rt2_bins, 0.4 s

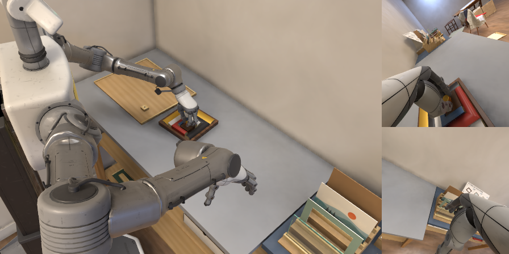R 428 -420 377, 0 0 -100, 100 0 0, 104, tips 9 -10 133, 25 112 135, 6 113 135, -11 113 131. L 583 181 65, 2 -1 -100, -37 93 -2, 11, tips 16 -35 134, 26 -62 135, 7 -64 135, -11 -46 60. Base. Camera 81 -916 1194, 31 65 -69, 91 -42 1

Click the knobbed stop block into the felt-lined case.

0 128 128 128 128 128 128 0 128 128 128 128 128 128 128 128 128 128 128 128 128 128 122 128 128 128 255 130 116 123 127 133 126 128 134 125 128 128 128 128 128 128
